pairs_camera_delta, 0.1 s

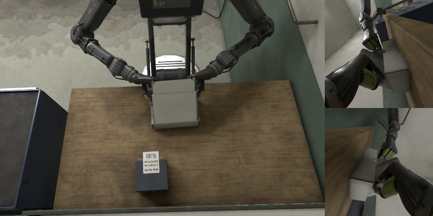R -24 -29 931, 33 94 -10, 93 -34 -13, 2, tips 12 28 124, 18 46 124, 7 45 63, -10 43 56, -22 42 51. L 121 -40 926, -22 97 -11, 96 24 13, 0, tips 14 -32 124, 18 -46 123, 6 -45 63, -10 -43 56, -22 -42 51. Base. Camera 1774, -4 -39 -92

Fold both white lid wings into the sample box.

R: position x=-5 y=-13 z=-4 rotation rx=+0.1 ry=+0.0 rz=-0.2 grip=+11 thumb thumb_x=+2 thumb_y=-7 thumb_z=+0 index index_x=-2 index_y=+14 index_z=+1 middle middle_x=+0 middle_y=-1 middle_z=+5 ring ring_x=+0 ring_y=-2 ring_z=+3 little little_x=+0 little_y=-2 little_z=+2 | L: position x=-1 y=+1 z=+2 rotation rx=+0.3 ry=+0.2 rz=+0.2 thumb thumb_x=+5 thumb_y=-18 thumb_z=-6 index index_x=+3 index_y=+15 index_z=-7 middle middle_x=+0 middle_y=+0 middle_z=+0 ring ring_x=+0 ring_y=+0 ring_z=+0 little little_x=+1 little_y=+1 little_z=+1 | base forward=+0 left=+0 turn_left=+0.0
